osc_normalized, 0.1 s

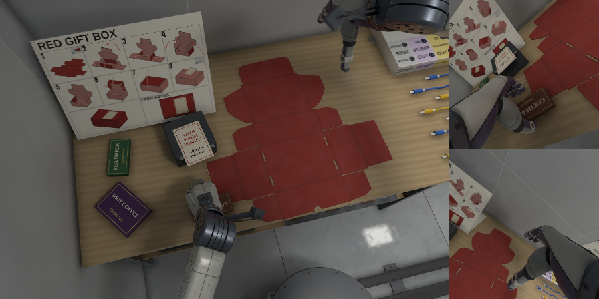R 624 31 399, 0 0 -100, 100 0 0, 96, tips 15 -12 123, 21 106 124, 4 106 125, -13 107 122, -28 104 102. L 451 327 31, 0 0 -100, -100 -6 0, 74, tips 15 -3 125, 21 -91 126, 4 -92 125, -12 -92 122, -27 -94 108. Base. Camera 251 338 921, 36 -9 -93, -23 -97 0

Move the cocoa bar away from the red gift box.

[0.000, 0.000, 0.000, 0.000, 0.000, 0.000, -1.00, 0.000, 0.000, 0.000, 0.000, 0.000, 0.000, 0.000, 0.000, 0.000, 0.000, 0.000, 0.000, 0.000, 0.000, 0.000, 0.002, 0.000, -0.011, 0.000, 0.000, 0.000, -0.37, 0.000, 0.000, 0.000, 0.000, 0.000, 0.000, 0.000, 0.000, 0.000, 0.000, 0.000, 0.000, 0.000, 0.000, 0.000, 0.000, 0.000, 0.000]
